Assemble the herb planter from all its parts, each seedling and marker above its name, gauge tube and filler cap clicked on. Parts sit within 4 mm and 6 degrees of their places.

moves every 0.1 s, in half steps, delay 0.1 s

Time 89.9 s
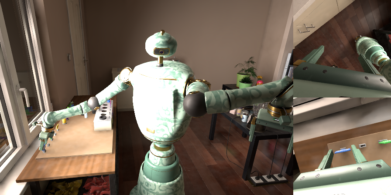C520 R336680505466594495485500599058e414617546 L619597393501600500420501560110e548559400

R501516503
hold
hold
R500498500500500500486
hold
hold
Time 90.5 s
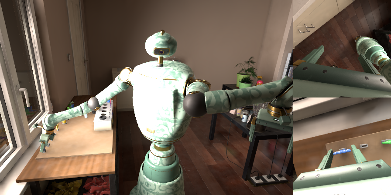C520 R336683505466594495485500599053e415617545 L619597393501600500420501560110e548558400

hold
hold
R502500501499500502495
hold
hold
hold
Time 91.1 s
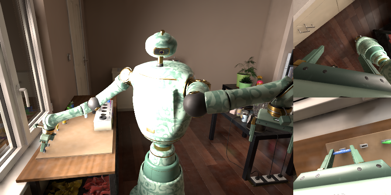C520 R336683505465594495485500599049e415618546 L619597393501600500420501560110e548559400

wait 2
R500492500
R500482500
R500470500
R503464505
R520464530
R540466557
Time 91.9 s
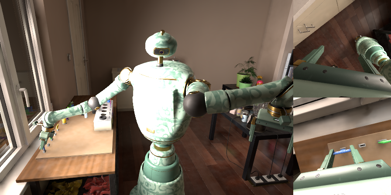C520 R336677505465594495485500599049e415617548 L619597393501600500420501560110e548558400

R553470575499500497500
R559476583
R561478583
R562480581
R561480583
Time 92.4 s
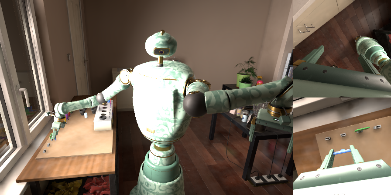C520 R349670525466594494485500599049e422617576 L619597393501600500420501560110e548558400

R561482583
R561484583e566488574
R561484583e574496564
R562484588
R560484585
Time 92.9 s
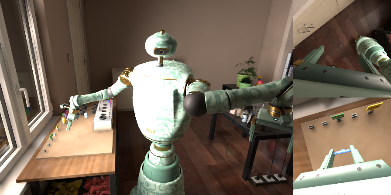C520 R366665547466594494485501599049e438613599 L619597393501600500420501560110e548559400

R560484587
R560486585
R562486588
R562486588
R562486586e593484518
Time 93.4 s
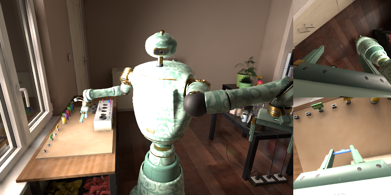C520 R382660570466594494485500599049e462610611 L619597393501600500420501560110e548559400

R560486585e594500502
R560488585e589506492
R558488585e583512483
R559488583e575512478
R562488586e568502480
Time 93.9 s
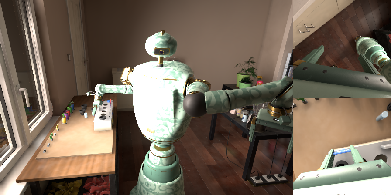C520 R398656594466594494485500599049e487609612 L619597393501600500420501560110e548559400

R560488585e556506476
R561490583e549502478
R561492583e547490486
R557492582e538482494
R549496569e527488494
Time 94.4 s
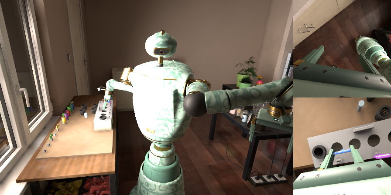C520 R415653617466594495485500599049e504609606 L619597393501600500420501560110e548558400

R536500550e516502490
R519502525e505508491
R506502508e501504496
Re498502499
hold
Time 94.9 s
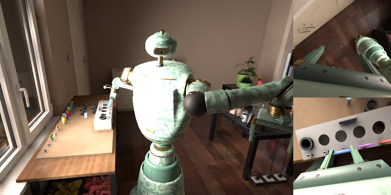C520 R423653628466594495485500599049e508609605 L619597393501600500420501560110e548558400

R500500500499502497500
R499504502494502487500e478494516
R499510504489500475500e458494526
R499512504487500470500e448492529
R499512504488500473500e449488527
